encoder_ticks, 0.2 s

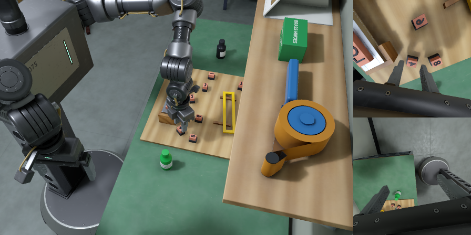R joints 153 35 -127 115 -74 45 -131, 429 -292 377, 1 0 -100, -94 -34 -1, 110. L joints 103 19 -119 105 -63 6 55, 502 156 63, 0 0 -100, 88 -48 0, 37. Torso joints 747. Camera 846 -512 1070, -29 54 -79, 90 45 -3
3786,2450,601,3356,1203,2563,561,110,3219,2263,696,3239,1326,2114,2677,37,747

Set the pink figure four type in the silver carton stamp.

3786,2450,601,3356,1203,2563,561,110,3205,2262,692,3235,1331,2102,2675,37,747
